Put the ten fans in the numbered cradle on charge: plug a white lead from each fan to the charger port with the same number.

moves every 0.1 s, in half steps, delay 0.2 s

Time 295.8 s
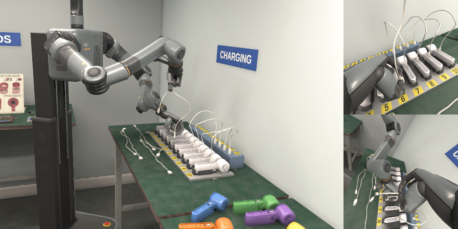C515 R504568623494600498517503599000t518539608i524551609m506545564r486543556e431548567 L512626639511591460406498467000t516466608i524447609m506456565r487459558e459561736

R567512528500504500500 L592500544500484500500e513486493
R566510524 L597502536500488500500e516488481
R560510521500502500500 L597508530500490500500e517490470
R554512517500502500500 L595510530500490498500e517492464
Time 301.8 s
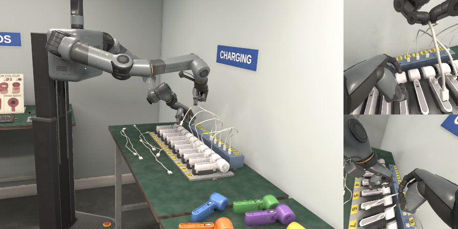C515 R535588641491600500535503593000t518539608i524551609m506545564r486543556e447539598 L522618656514593467415495448016t517476608i526432609m506456575r487460567e460556741

hold
L500498496
hold
hold
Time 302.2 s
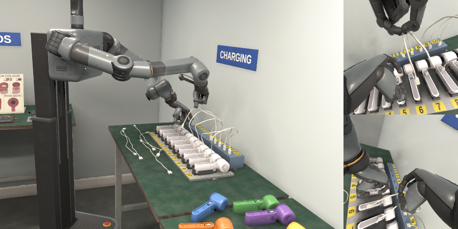C515 R536591642492600500539503592000t518539608i524551609m506545564r486543556e447540599 L519617649505596472415489449016t517476608i526432609m506456575r487460567e463556735

hold
L500500500
hold
hold
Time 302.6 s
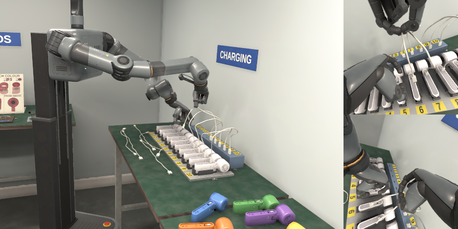C515 R536591643492600500539503592000t518539608i524551609m506545564r486543556e447540599 L519617649505596472415489449016t517476608i526432609m506456575r487460567e463556735

hold
hold
hold
hold
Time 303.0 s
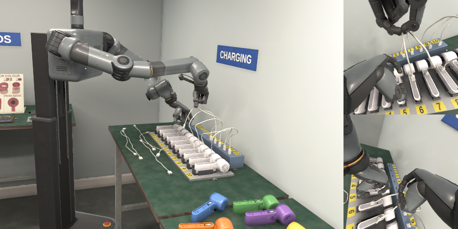C515 R536591643492600500539503592000t518539608i524551609m506545564r486543556e447540599 L519617649505596472415489449016t517476608i526432609m506456575r487460567e463556735

hold
L500500496i500501500
L502498476498500498500t500495500i499505500
L506498457494498497500
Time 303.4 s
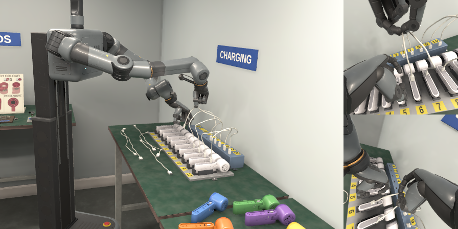C515 R536591643492600500539503592000t518539608i524551609m506545564r486543556e447540599 L519617649505596472415489449016t517476608i526432609m506456575r487460567e463556735

L506500459492498497500i499505500
L504502478494500497500i499505500
L501500492496500496500t500498500i499505500
Li499505500
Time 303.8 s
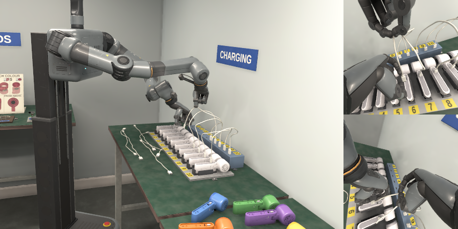C515 R536591642492600500539503592000t518539608i524551609m506545564r486543556e447540599 L520617642507595468415489449008t517472608i525437609m506456575r487460567e464558730

Lt500497500i499505500
Lt500497500i499505500
Lt500496500i499506500
Lt500496500i500505500
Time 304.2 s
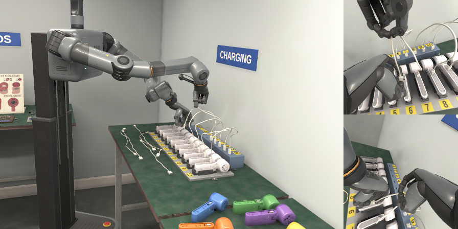C515 R536591643492600500539503592000t518539608i524551609m506545564r486543556e447540599 L520617642508594467415489449004t517470608i525443609m506456575r487460567e464558730

Lt500496500
Lt501498498i500503497
Rt502516490i499485489 Lt501493496i499507494m500500497r500500497
R500500500t501511493i499491492m500499502r500499503 Lt502488493i499512491
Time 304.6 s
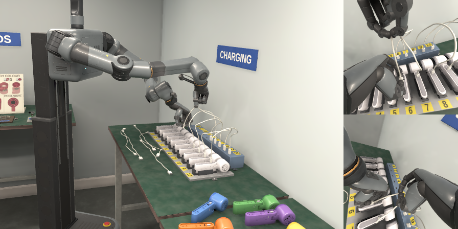C515 R536591642492600500539503592000t518539608i524551609m506545564r486543556e447540599 L520617641508594467415489449000t517467608i524447610m506456575r487460567e464558730

Rt500500497i500502497m500500506r500499505 Lt502487494m500500497r500500497
Rt499493499i501510499m500499510r500497507 Lt503486494i499512493m500500497r500500497
Rt499491500i501510500m500500509r500499506 Lm500500497r500500497
Ri501509502r500499505 Li499513492m500500497r500500497
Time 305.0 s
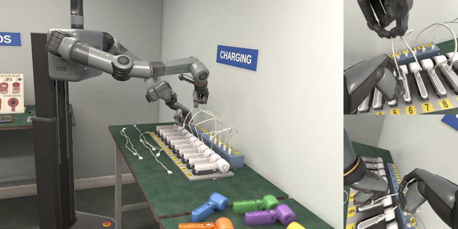C515 R536591643492600500539503592000t518539607i524553608m506544567r487542560e447540599 L520617641508594467415489449000t516466607i524448608m506456572r487460564e464558730

Rt500496501i500503501r500500504 Lt503487493m500500497r500500497
Rm500500501
R500498498 L502502502m500500497r500499497
R501486490 L511518507497498494500
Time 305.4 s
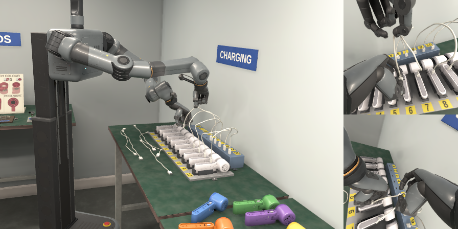C515 R536591643492600500539503592006t517531607i525562609m506544575r487541566e447540599 L520617642508594467415489449000t516465608i524449609m506456568r487459560e464558730

R502472478 L519536514495498488500m500500497
R500454458 L526552520493498487500m500499498r500499499
R497442442 L530562521493496485500e486518503
R493442440 L523558514495496486500
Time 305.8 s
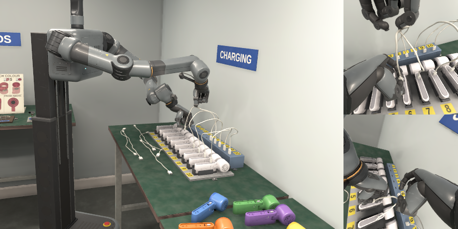C515 R536587639492600500539503592006t517530608i525562609m506544575r487541567e447538596 L523622644513593465415492448000t516465608i524449609m506456565r487459557e461561731

R489450447 L513546509497498492500
R491462461 L506532505498500496500
R494478474 L502520504
R497490490 L500510502500500498500
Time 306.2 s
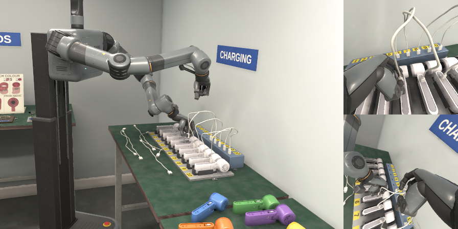C515 R535575627492600500539503592006t517530608i525562609m506544575r487541567e446537587 L528633646521590462416497446000t516465608i524449609m506455564r487458557e459564729

L500504502
R500500500
hold
hold
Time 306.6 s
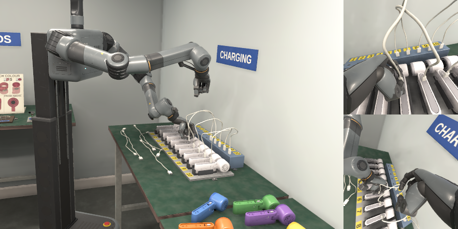C515 R534573625492600500539503592006t517530608i525562609m506544575r487541567e446536586 L528635647521590462415498447000t516465608i524449609m506455564r487458557e459565729

L502504500
L502508500
L500510498
L500508498
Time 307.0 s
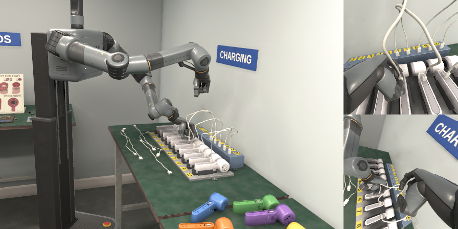C515 R534573625492600500539503592006t517530608i525562609m506544575r487541567e446536586 L529636647522590462416498447000t516465608i524449609m506455564r487458557e459565729

L500508500
L500508500
L500510500
L498512500
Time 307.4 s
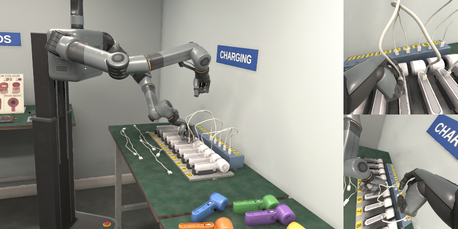C515 R534573625492600500539503592006t517530608i525562609m506544575r487541567e446536586 L529638646522590462415498447000t516465608i524449609m506455564r487458557e458566728

L498512502
hold
hold
hold
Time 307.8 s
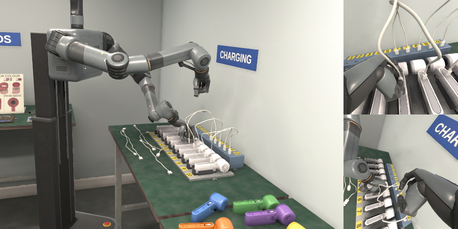C515 R534573625492600500539503592006t517530608i525562609m506544575r487541567e446536586 L529639646522590462415498447000t517465607i524448609m506455564r487458557e458566727

L500510500498500500500t504485492i499514490m500500499r500499499
L498516500496500500500
L498520502496500500500t504484492
L498524500500500500500
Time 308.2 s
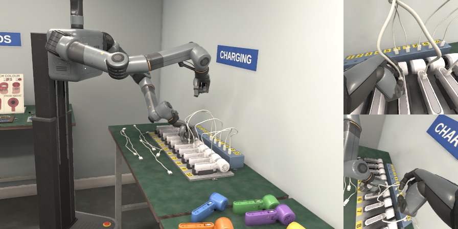C515 R534573625492600500539503592006t517530608i525562609m506544575r487541567e446536586 L529639646522589460415497447000t517465607i524448609m506455563r486457556e458567728

L498522500503500494500
L498518500503500492500
L500518502499500506500e504498498
L502518502496500518500e508490499
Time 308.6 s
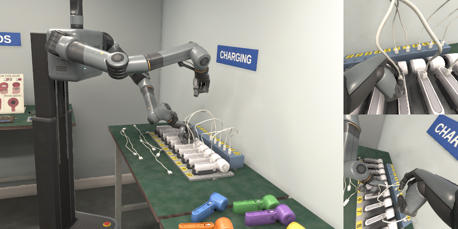C515 R534573625492600500539503592006t517530608i525562609m506544575r487541567e446536586 L529640646526588461415501447000t517465607i524448609m506455563r486457556e457568727

L500516502499500510500
L498516500503500494500
L498512500
L498508500500500500500
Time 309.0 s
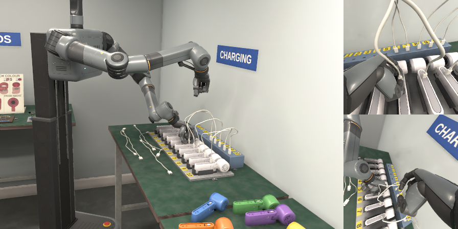C515 R534573625492600500539503592006t517530608i525562609m506544575r487541567e446536586 L529641646522589459415497447000t517465607i524448609m506455563r486457556e458567727

L500506500500500504500
hold
hold
L500502500t502489495i499512492
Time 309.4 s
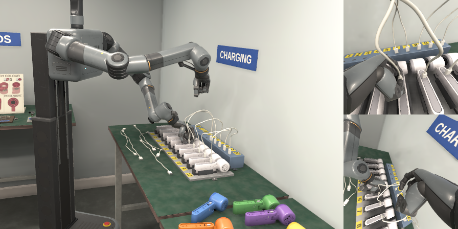C515 R534573625492600500539503592006t517530608i525562609m506544575r487541567e446536586 L529640646522589460415497447000t517465607i524448609m506455563r486457556e457567728

L500500500t501496499i500504498
L500498498t500501500i500499500
L498498500t500502500
L497492510t500502500i500498500
L492480525t500503500i500498500
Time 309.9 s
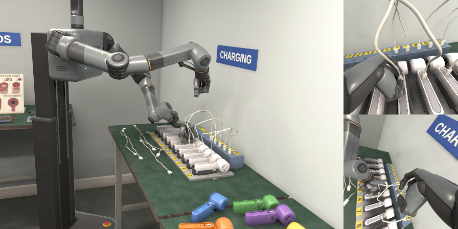C515 R534573625492600500539503592006t517530608i525562609m506544575r487541567e446536586 L528640646522589460415497447000t517466607i524447610m506455563r486457556e458566728

L483466540t501506500i501493500m500500502r500501502
L474454548t500509499i501486499m500500506r500501505e496476565
L468452543t500509500m500502507r500501505e495474561
L466458529t500504501i501492500m500501508r500501505e492480547
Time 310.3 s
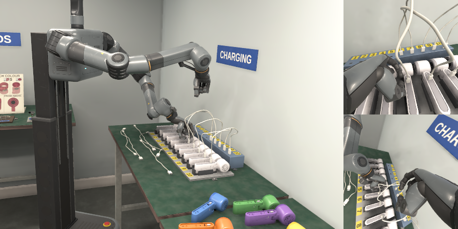C515 R534573625492600500539503592006t517530608i525562609m506544575r487541567e445536586 L526635652522589460415497447005t517471607i525442609m506455564r486457557e457565734

L473468516m500500506r500501505e495486531
L485478507r500501505
L492490503m500500502r500501504
Lm500500501
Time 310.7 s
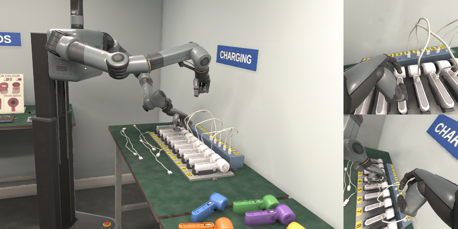C515 R534573625492600500539503592006t517530608i525562609m506544575r487541567e446536586 L519626658522589460415497447016t517476608i526432609m506456574r487459565e455560746

Lm500500501
hold
B500500501
B500500511
B500500529
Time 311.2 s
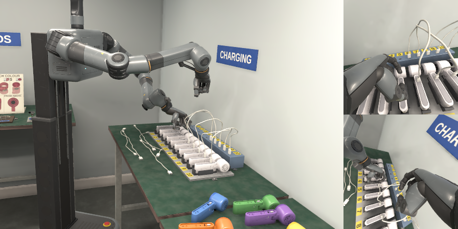C515 R534573625492600500539503592006t517530608i525562609m506544575r487541567e446536586 L519626659522589460415497447016t517476608i526432609m506456575r487460567e455560746

R500500504 L500500504 B500500548
R501500510 B500500556
B500500552
R498498504498500500500 L498500502 B500500538
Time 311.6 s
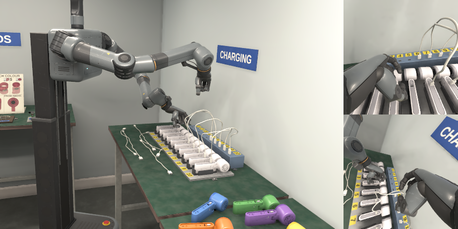C515 R538574645492600499528503596006t517530608i525562609m506544575r487541567e454536596 L519626676526589463422497437016t517476608i526432609m506456575r487460567e445560755

R499498494 B500500519
R499500488
R501500488 L501500492
hold
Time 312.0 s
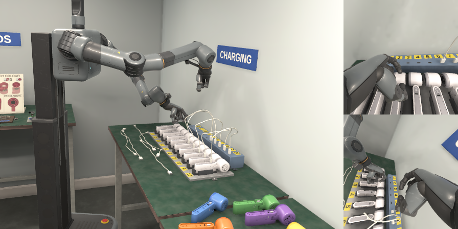C515 R539573658492600498520504598006t517530608i525562609m506544575r487541567e460536603 L518626688529589465427497432016t517476608i526432609m506456575r487460567e438560761

R500500502
hold
hold
hold
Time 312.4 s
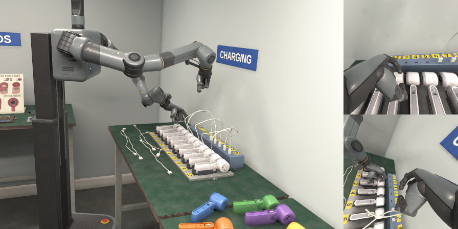C515 R539573657492600498521504598006t517530608i525562609m506544575r487541567e459536602 L518626687529589465427497432016t517476608i526432609m506456575r487460567e439560760

hold
R482514500500502500500t500499500i500502500 L483498514500502500500
R460528503500506498500 L463494533500504500500
R436542506500510498500 L442492553502508500500
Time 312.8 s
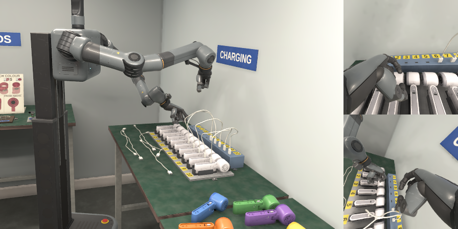C515 R538575656492600498521504598007t517530608i525562609m506544575r487541567e458538600 L517626687529589465426497433016t517476608i526432609m506456575r487460567e438559762

R420552507502512498500t500499500 L427488565502510500500e448460571
R414560505502512498500 L422488569502510502500e442448573
R416560505500512498500 L424488571502510502500e438442568
R420562505500512498500 L424490571502512500500e433436562
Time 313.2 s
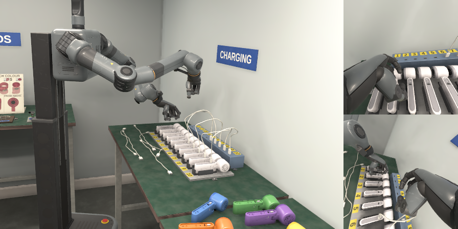C515 R522586658494600499529503596008t517529607i525564609m506544575r487541567e448554587 L502624701526590464422498437016t517476608i526432609m506456575r487460567e427552776

R422564505500512498500 L426490569500512500500
R422566505500512498500 L427490565500510502500
R422566507500510496500 L435490558502510502500
R424570505500510498500 L452492544
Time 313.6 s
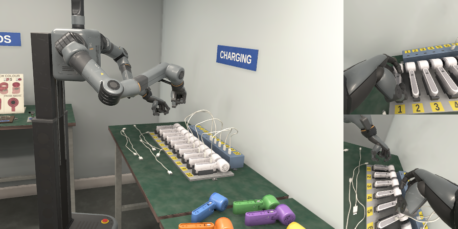C515 R507598659495600499537503593009t517529607i525564609m506544575r487541567e438563580 L488622714523590463418498443016t517476608i526432609m506456575r487460567e416541785

R428572504500512498500 L470496529500504500500
R432576504500512498500 L485500513
R436578504500512498500
R440582503500512498500 L500500500
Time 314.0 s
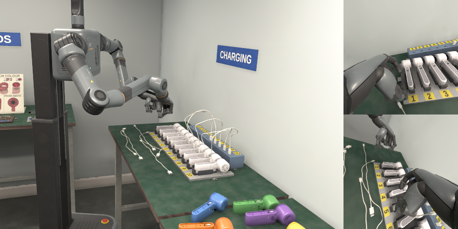C515 R489615660498600499546502589009t517529607i525564609m506544575r487541567e420575574 L478620722522590463415498447016t517476608i526432609m506456575r487460567e406529791

R446582505500510498500
R458584504500508498500
R470580503500508498500 L500500502
R484562501500506498500
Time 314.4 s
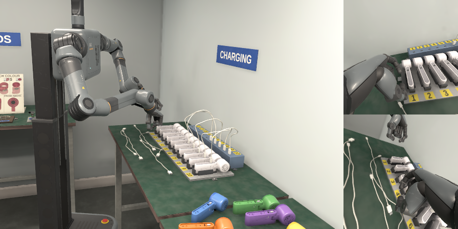C515 R478633661499600499553501585009t517529607i525564609m506544575r487541567e407581574 L478620722522590463415498447016t517476608i526432609m506456575r487460567e406529791

R492540501
R498520500
hold
hold
